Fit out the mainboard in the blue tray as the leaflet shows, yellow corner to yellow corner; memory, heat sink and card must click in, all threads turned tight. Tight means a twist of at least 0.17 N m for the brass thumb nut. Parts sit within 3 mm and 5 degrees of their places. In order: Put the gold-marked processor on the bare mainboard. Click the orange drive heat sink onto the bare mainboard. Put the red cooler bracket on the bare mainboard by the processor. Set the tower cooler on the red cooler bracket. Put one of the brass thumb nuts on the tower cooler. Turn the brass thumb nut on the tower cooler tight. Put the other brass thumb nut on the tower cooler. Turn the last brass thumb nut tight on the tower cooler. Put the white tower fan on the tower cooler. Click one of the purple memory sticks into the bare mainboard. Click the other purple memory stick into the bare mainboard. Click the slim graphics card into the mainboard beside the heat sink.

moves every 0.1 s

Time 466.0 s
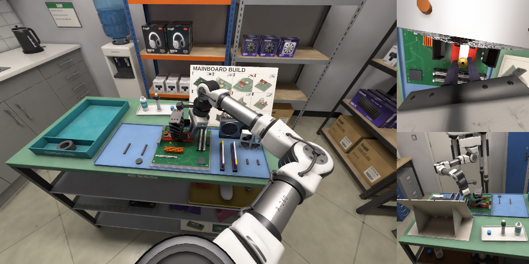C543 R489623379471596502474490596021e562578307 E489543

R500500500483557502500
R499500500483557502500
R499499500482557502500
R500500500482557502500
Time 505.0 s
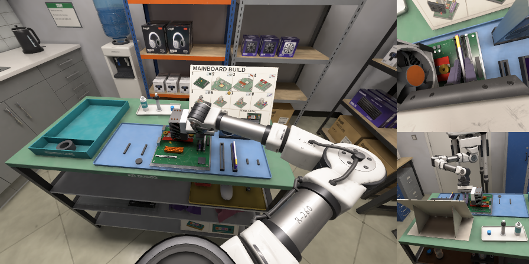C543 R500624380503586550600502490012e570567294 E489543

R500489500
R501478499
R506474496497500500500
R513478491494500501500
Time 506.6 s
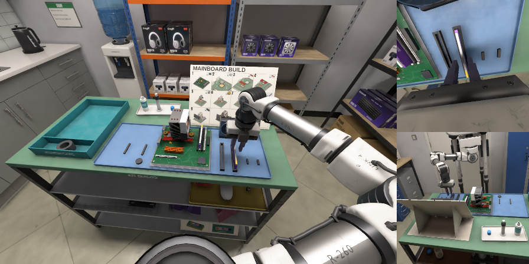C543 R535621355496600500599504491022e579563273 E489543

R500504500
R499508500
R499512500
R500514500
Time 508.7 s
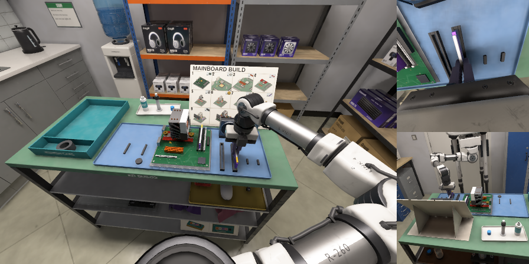C543 R535625355496600499600504495006e579565274 E489543

R481470499502461500500
R475476500502453500500
R472482500502450500500e494503517
R472487501502450500500
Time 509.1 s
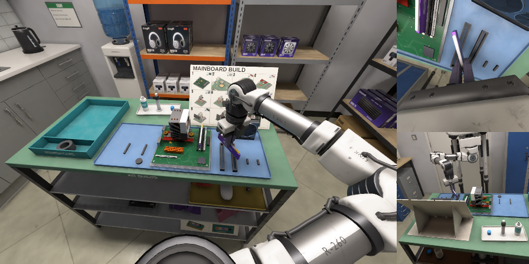C543 R525614355496600499582504557006e577563279 E489543

R473490502502450500500
R474491505502450500500
R476491507502450500500
R478492511502450500500
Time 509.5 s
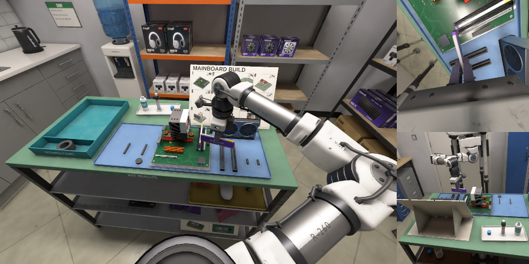C543 R514609356497600500521501598006e573565287 E489543

R480493515502450500500
R483496520501450500500e486498523
R486499523501450500500e485491521
R491504526502450500500e486499520
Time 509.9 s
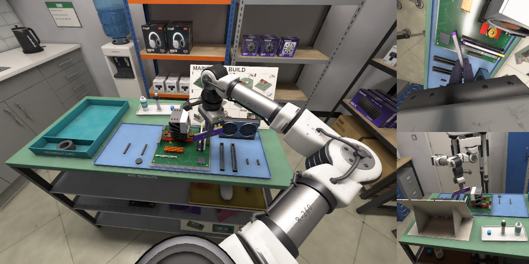C543 R506608365497600499449499586006e567564297 E489543

R495509528503450500500e487510520
R499518527502450500500e490516516
R501525523502452500500
R502526515501464500500
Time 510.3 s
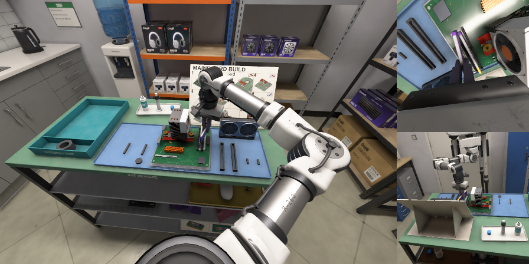C543 R505615376497600499404497529006e562569305 E489543

R501522507501478500500
R501513502501490500500
R501504500
hold
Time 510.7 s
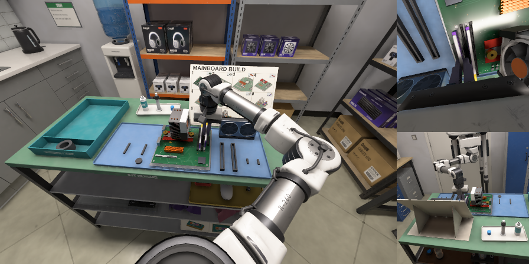C543 R506621378497600500400497509006e562573306 E489543

hold
R498502500500500499500
R497504500
R498505500
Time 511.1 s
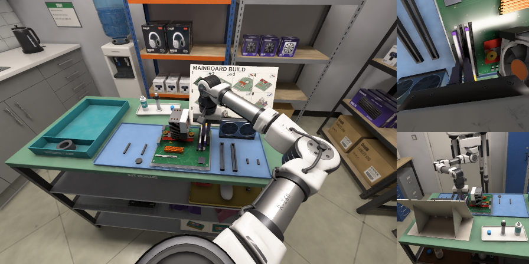C543 R505622378498600500400498509006e562573306 E489543

R500505500
R500504500
R500504500
R500504500
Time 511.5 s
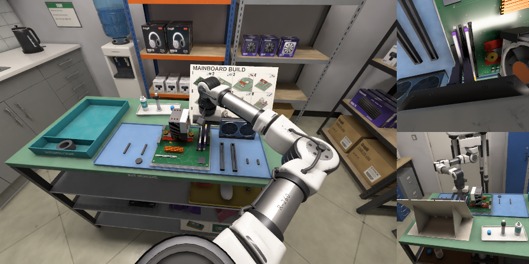C543 R505623378498600500400498509006e562574306 E489543

hold
hold
R500506500
R500509500
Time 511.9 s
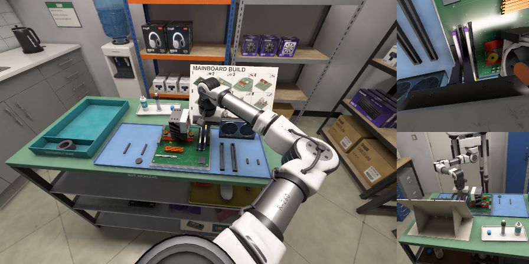C543 R505624378498600500400498509006e562574306 E489543

R501510500
R501512500
R500513500
R500511500
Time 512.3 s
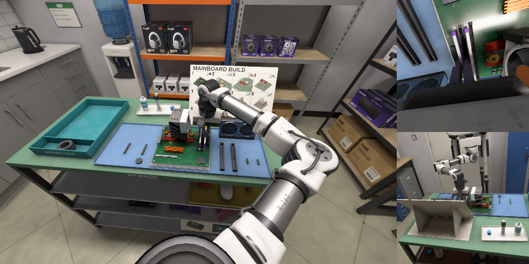C543 R505625378498600500400498509006e562575307 E489543

R500512500
R500511500
R500508500
R501504500500500501500
R501501500
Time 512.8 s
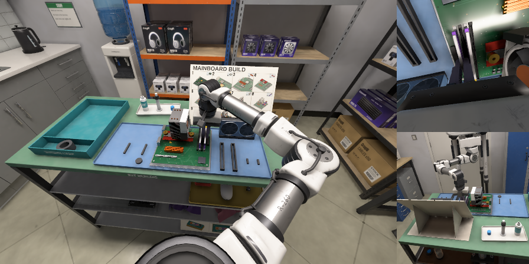C543 R505625378497600500400497509006e562575306 E489543

R500498500
R500497500
hold
hold
R500499500
hold
hold
hold
R500500500
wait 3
R500500500500500500510
R500500500500500500504
hold
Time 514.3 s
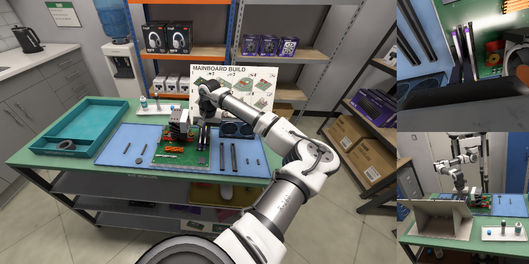C543 R505625377497600500400497509006e562575306 E489543

hold
hold
hold
hold
hold
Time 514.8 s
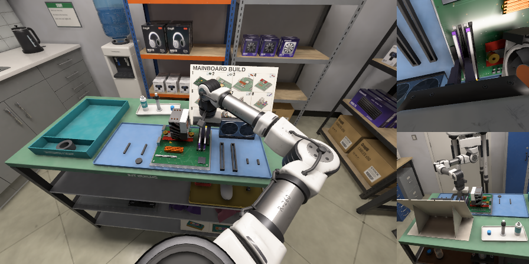C543 R505625377497600500400497509009e562575306 E489543

R500489500
R501477500500502500500
R505466502501513499500
R511460504501527499500
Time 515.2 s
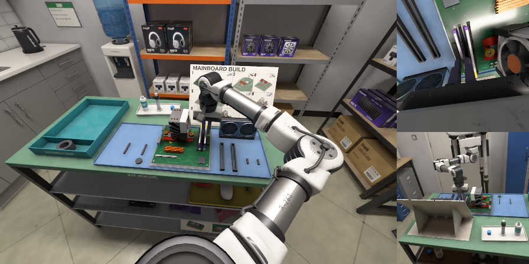C543 R506616378498600501402497517009e562570305 E489543

R520462507502537500500
R528468509502543500535
R533475510501545500500
R534480510500546501500
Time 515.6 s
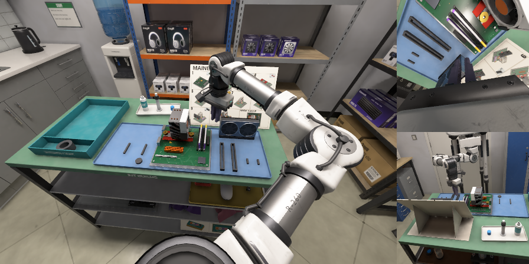C543 R517602382500600505429497570009e563561302 E489543

R536484510499546501500
R537489510498544501500
R533498509497537501500
R526508508497530500500
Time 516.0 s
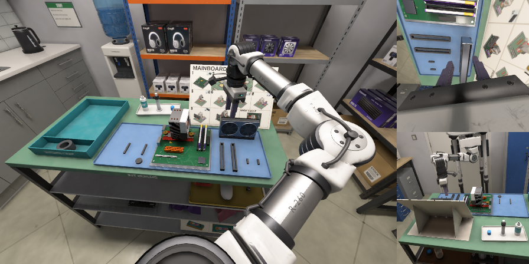C543 R532597386500600502485498599044e563557301 E489543

R516515505498521500500
R508518502499514500500
R503512501500507500500
hold
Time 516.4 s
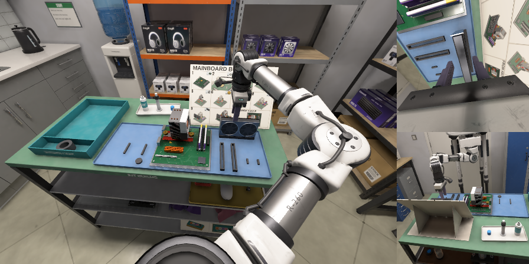C543 R537603387500600499509501600044e563559301 E489543

R500500500
R500500500500500500500
hold
R499504501499501499500
R498509501499502499500
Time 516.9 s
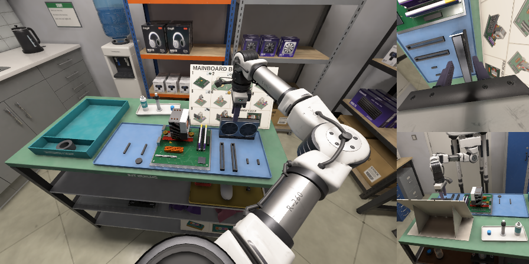C543 R537604387501600499510501600044e563559302 E489543

R498514501
R500517501
R500518500
R500517500
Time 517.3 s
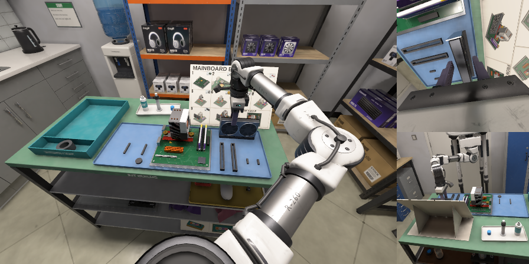C543 R536611387501600499511501599044e563563302 E489543

R500511500
R500506500
hold
hold
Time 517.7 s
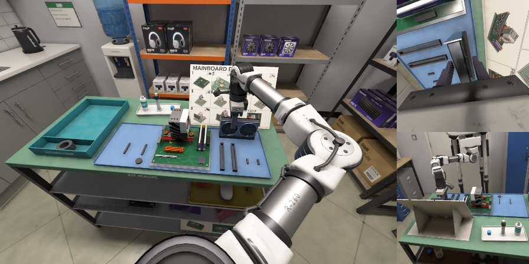C543 R536614387501600499511501599044e564564302 E489543

R500500500500500500470
hold
hold
hold
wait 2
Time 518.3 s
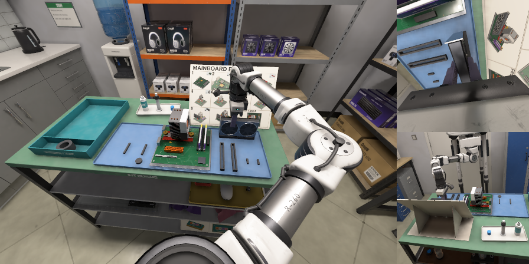C543 R536614387501600499511501599024e564564302 E489543

hold
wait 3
R500487500
R499473499
R495461494
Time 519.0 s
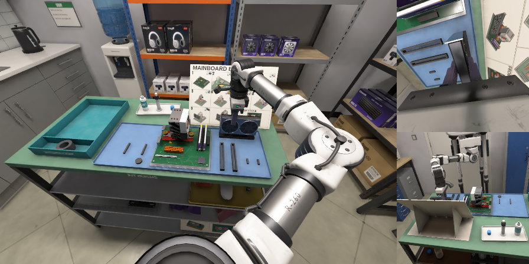C543 R536611387501600498511502599024e563562302 E489543

R489459487
R479465474
R468476463
R460488455
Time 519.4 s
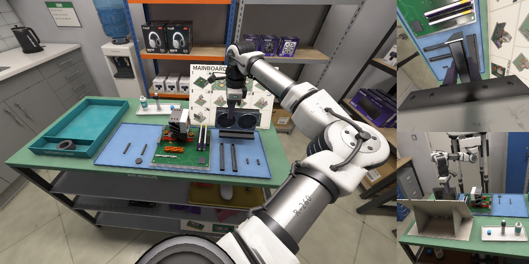C543 R529596379501600499511501599024e565554297 E489543

R455497453500499500500
R451502454e505499492
R447504458
R443505464
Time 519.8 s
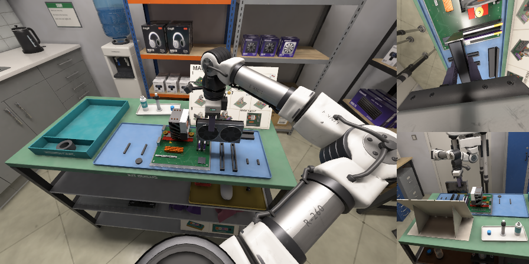C543 R509595360501600500510500599024e567553293 E489543

R439504470
R436504478500499500500
R435505486
R441509495
